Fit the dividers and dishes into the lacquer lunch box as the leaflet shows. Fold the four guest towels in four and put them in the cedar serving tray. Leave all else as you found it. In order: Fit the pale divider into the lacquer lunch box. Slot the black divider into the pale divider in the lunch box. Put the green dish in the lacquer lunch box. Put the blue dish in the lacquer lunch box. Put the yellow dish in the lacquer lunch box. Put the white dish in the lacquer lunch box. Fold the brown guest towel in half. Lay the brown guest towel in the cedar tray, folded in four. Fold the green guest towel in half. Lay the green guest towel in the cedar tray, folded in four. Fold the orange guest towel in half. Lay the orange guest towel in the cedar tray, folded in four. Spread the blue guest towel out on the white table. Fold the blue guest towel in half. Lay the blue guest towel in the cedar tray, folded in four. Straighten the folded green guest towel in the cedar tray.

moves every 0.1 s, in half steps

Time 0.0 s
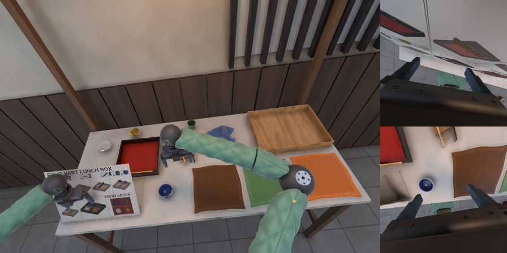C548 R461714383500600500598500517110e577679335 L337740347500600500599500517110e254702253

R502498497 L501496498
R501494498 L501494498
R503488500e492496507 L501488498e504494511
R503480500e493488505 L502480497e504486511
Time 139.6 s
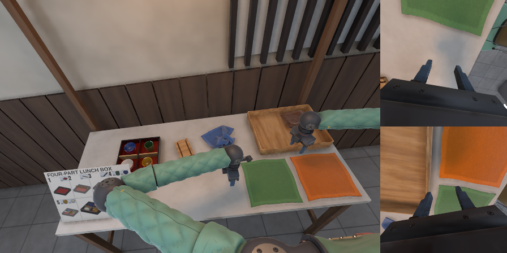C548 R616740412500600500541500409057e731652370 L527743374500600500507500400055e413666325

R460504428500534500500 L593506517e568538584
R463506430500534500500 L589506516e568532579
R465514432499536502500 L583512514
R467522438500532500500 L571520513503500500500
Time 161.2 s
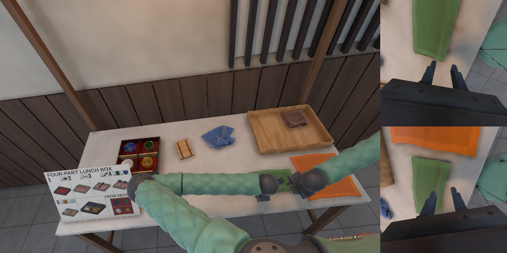C548 R598752364495595529546529416036e715659380 L554750360499596528507528404036e430686338

R480496515494466495500 L480488510492500501500
R482498514492466494505 L479488511492500501505
R482496514492466494500 L479488511493500499500
R482496514494466495500 L478488508493500499500
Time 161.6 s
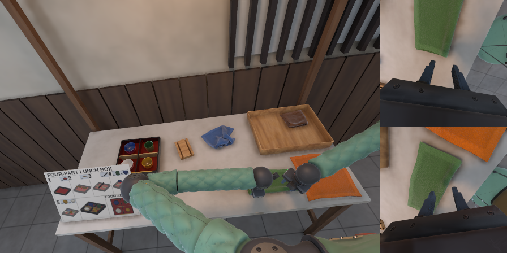C548 R593752367492597523567522429041e710652384 L549748363499597522507522403041e426681335

R483496515494466495500 L478488508490500500500
R483496512493468492505e468462521 L481488508491500498504
R482496514493466492500e467458522 L480488510493500499500
R482496514492466494500 L480488510492500501500
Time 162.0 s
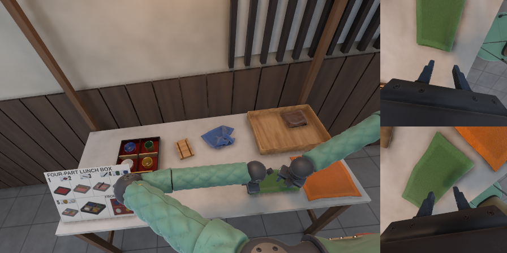C548 R589752371492598516584515447046e704644388 L544746365499599516507516402045e422677333

R484498513492466494500 L480488510490500500500
R484496513494466495504 L480488510491500498505
R484496513494466495500 L480488510493500499500
R484496513495468493500 L481486508492500501500
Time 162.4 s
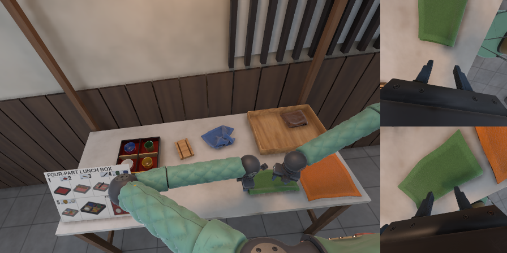C548 R585752374493599509595509469050e698638391 L539744368500600510507510401050e419673331

R483496515493466492500e459472516 L480486510492500501500e498492499
R484496513492466494505e460472515 L480488510493500499505e491482495
R486496514494468495500e464476513 L480488510491500498500e491480495
R486496512494468495500 L481486508493500499500
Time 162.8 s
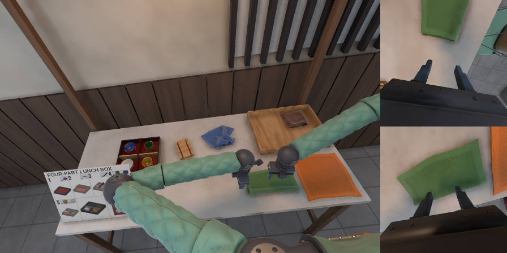C548 R582751378497600503600503493055e690632394 L535742370500600503507503400055e417669329

R490498510495474496500 L486492504494500501500
R492496507497484498500 L491492505494500501500
L496494502497500500500
R501496498501498498500
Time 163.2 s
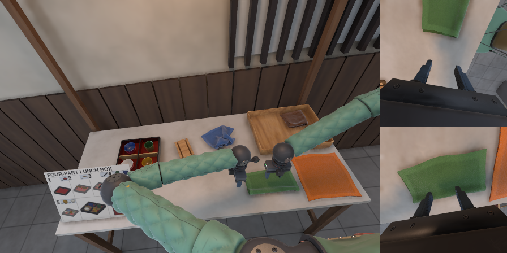C548 R580751380499600500600501507055e686630395 L532741371500600499507499400055e416668328

R502498497
R501498498500500500500
R501498498
hold
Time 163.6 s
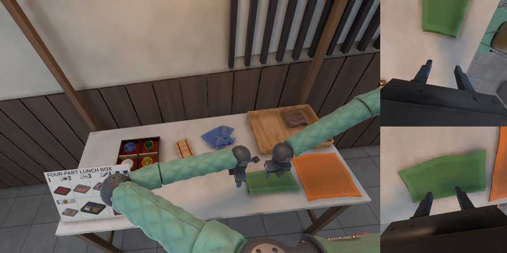C548 R580751380499600500600501507055e686630395 L532741371500600500507500400055e415668328

hold
R502498497 L504498498
R504498495
L504498498
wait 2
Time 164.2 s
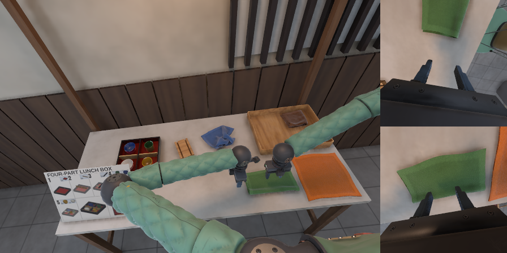C548 R580751379499600500600501507055e686630395 L532741371500600500507500400055e416668328

hold
R503508500
R503520500
R500536500
R500544500
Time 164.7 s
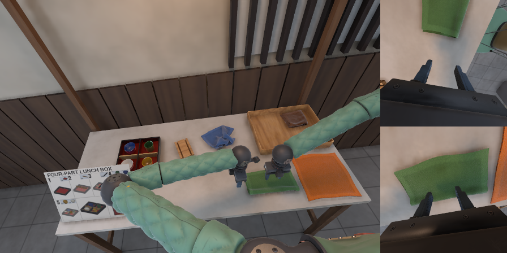C548 R580756379499600500600501507055e685633395 L532741371500600500507500400055e416668328

R500548500
R502548501
R502536501501500498500e479526504
R501524498
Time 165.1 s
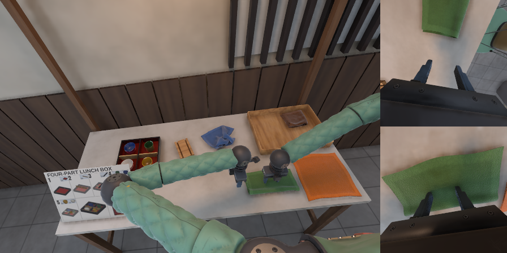C548 R580766380500600500600500507055e683640396 L532741371500600500507500400055e416668328

R501510498500500500500
R501502498
hold
hold
hold
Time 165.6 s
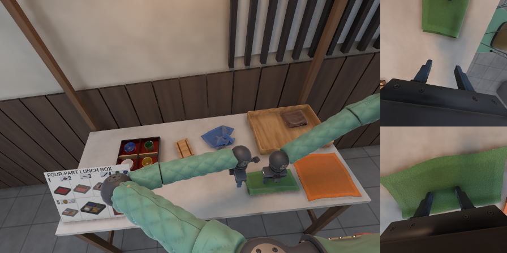C548 R579767380500600500600500507055e682641396 L532741371500600500507500400055e416668328

R501500498
R501502498
hold
R501502498
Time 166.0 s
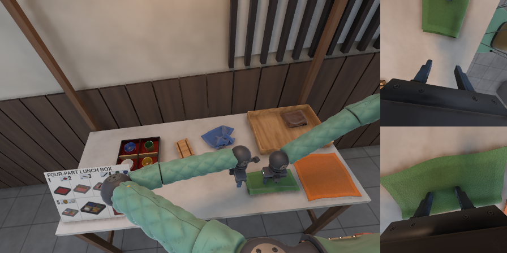C548 R579768380500600500600500507055e682641396 L532741371500600500507500400055e416668328

hold
R502502497
hold
R501504498
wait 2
R502502497500500500493
hold
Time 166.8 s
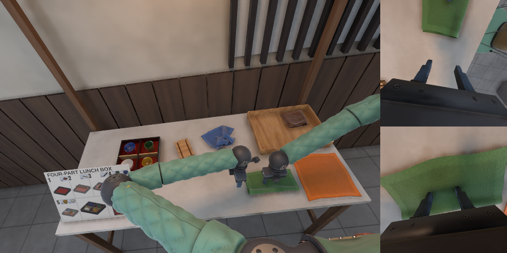C548 R579768380500600500600500507055e682641396 L532741371500600500507500400055e416668328

hold
R503504500
R503504500500500500495
hold
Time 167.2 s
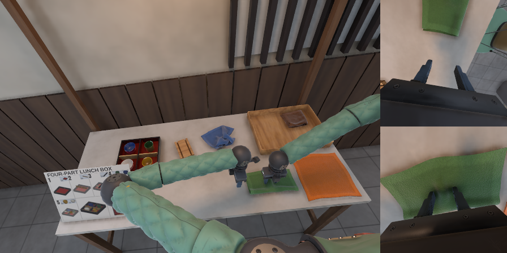C548 R579768380500600500600500507044e682641396 L532741371500600500507500400055e416668328

R502504497500500500494
hold
R502502497500500500494
hold
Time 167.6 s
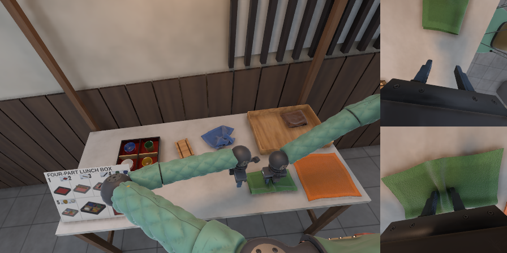C548 R579768380500600500600500507032e682641396 L532741371500600500507500400055e416668328

R502504497500500500494
hold
R502504497500500500494
hold
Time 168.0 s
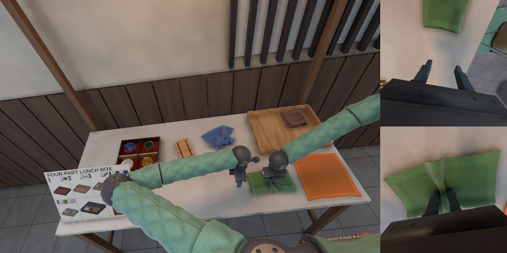C548 R579768380500600500600500507022e682641396 L532741371500600500507500400055e416668328

R502504497500500500493
hold
R502504497500500500494
hold
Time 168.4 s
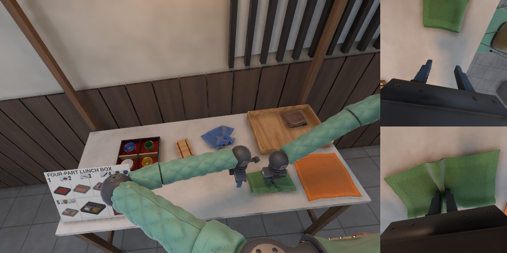C548 R579768380500600500600500507012e682641396 L532741371500600500507500400055e416668328

R504504498500500500494
R504504498500500500494
R504502498500500500495
R504504498500500500495
hold
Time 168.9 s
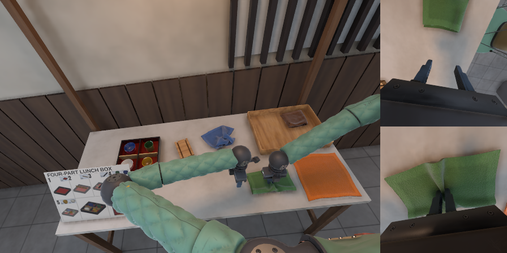C548 R579768380500600500600500507009e682642396 L532741371500600500507500400055e416668328

hold
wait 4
R502490497
R502480497
R502466497
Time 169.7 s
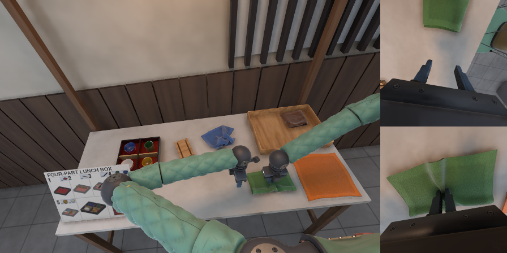C548 R579766380500600500600500507009e682640396 L532741371500600500507500400055e416668328

R502452497
R502444497 L502496497
R502446497
R501446498e504466498
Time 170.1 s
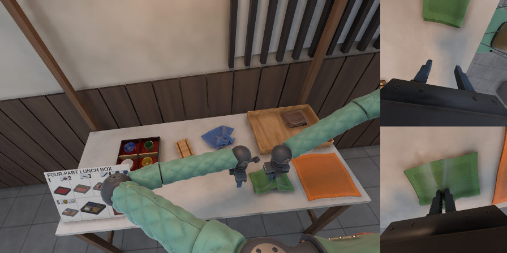C548 R580755380500600500600500507009e685634395 L532741371500600500507500400055e416668328

R501446498e501466498
R502446504e507464498
R502448507500500500500
R501448511
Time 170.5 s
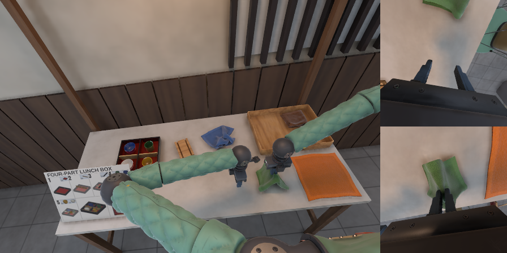C548 R579744382500600500600500507009e687625395 L532741371500600500507500400055e416667328

R502450514
R502450520
R503448522
R501452521
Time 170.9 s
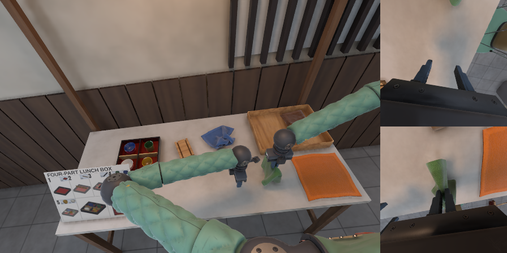C548 R580733386500600500600500507009e690619393 L532741371500600500507500400055e416667328

R500452520
R502464514
R503476510e497488498
R502486504
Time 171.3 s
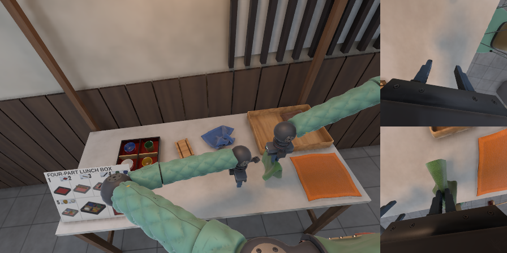C548 R579727389500600500600500507009e691614392 L533741371500600500507500400055e416668328

hold
hold
hold
hold
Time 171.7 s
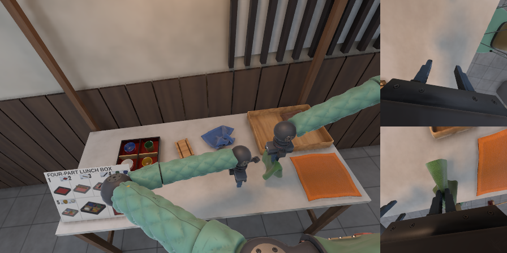C548 R579727389500600500600500507009e691613392 L532741371500600500507500400055e416668328

hold
hold
hold
hold
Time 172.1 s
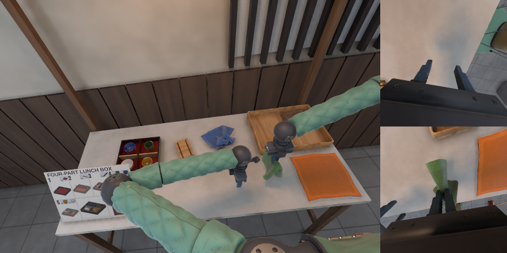C548 R579727389500600500600500507009e691613392 L532741371500600500507500400055e416668328

hold
hold
hold
hold
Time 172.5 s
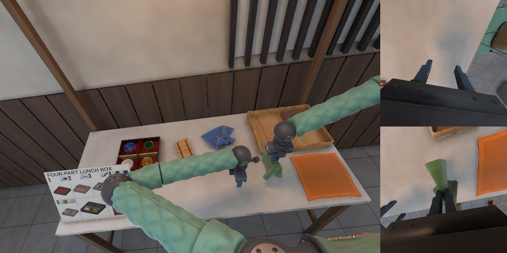C548 R579727389500600500600500507009e691613392 L532741371500600500507500400055e416668328

hold
hold
hold
hold
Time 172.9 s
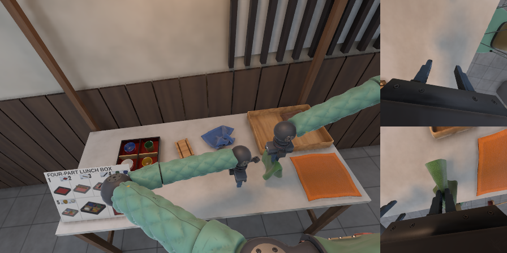C548 R579727389500600500600500507009e691613392 L532741371500600500507500400055e416668328

hold
R502498501
R503496512
R502492527500500503500
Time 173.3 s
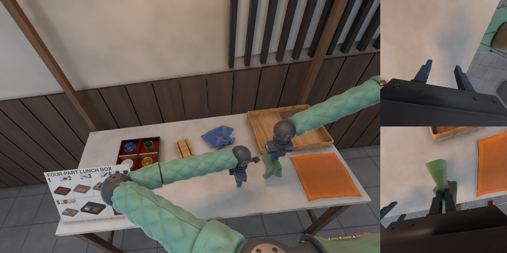C548 R579727391500600500600500507009e691613392 L532741371500600500507500400055e416668328

R501488544501500506500
R503484558499500507500
R503484564499500507500
R501484567501500506500e506506499
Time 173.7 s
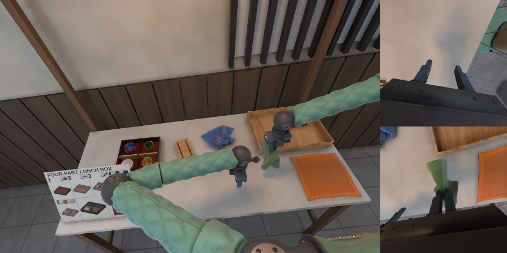C548 R580724404496600499600504507009e695614390 L533741371500600500507500400055e416668328

R502486565501500506500e499508502
R500486564502500507500e504514501
R503490564501500508500e504518501
R504492567501500508500
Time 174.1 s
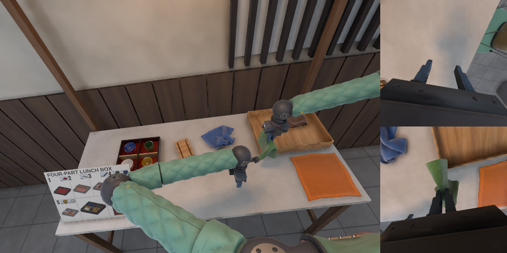C548 R580722418491600499599509507009e697615390 L532741371500600500507500400055e416668328

R504492567499500507500
R504494567501500508500
R504496567501500508500
R503498564501500508500
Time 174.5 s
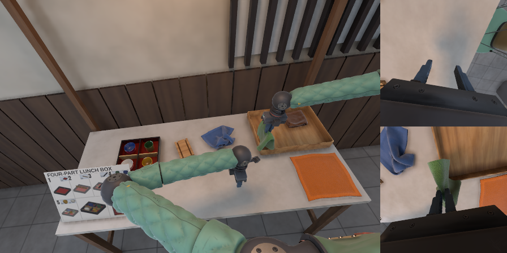C548 R580722433486599499599514507008e698619390 L532741371500600500507500400055e416668328

R504498567500500510500e489528507
R504496567501500508500
R504498567501500508500
R505500562499500507500
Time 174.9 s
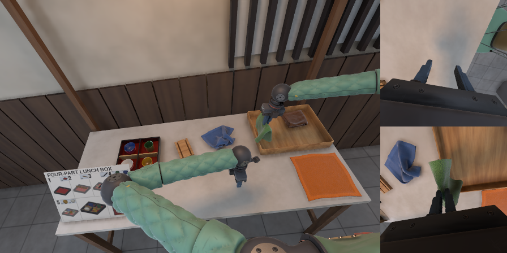C548 R580722447480598499598520507008e697623391 L532741371500600500507500400055e416668328

R505498565501500508500
R504496567501500508500
R505498565501500508500
R504496567501500508500e467530512
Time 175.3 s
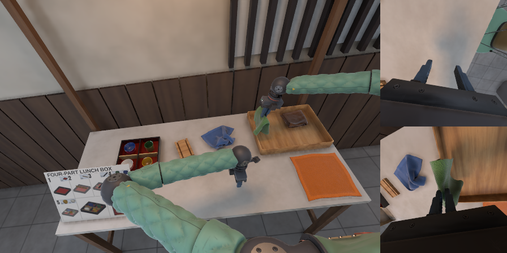C548 R581722462475597498596526507008e695629392 L532741371500600500507500400055e416668328

R505498565501500508500
R504496567501500508500
R505500565501500508500
R506506563500500510500
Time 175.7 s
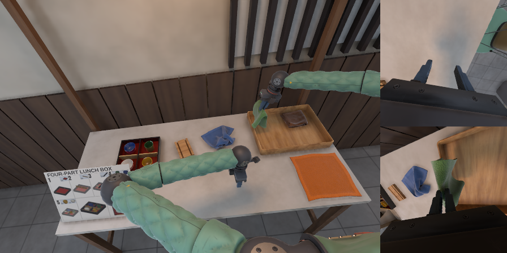C548 R582722477469595498595531507008e690634394 L532741371500600500507500400055e416668328

R509520553500502510500
R512538540500500510500
R514550524501500511500
R515556510500500510500
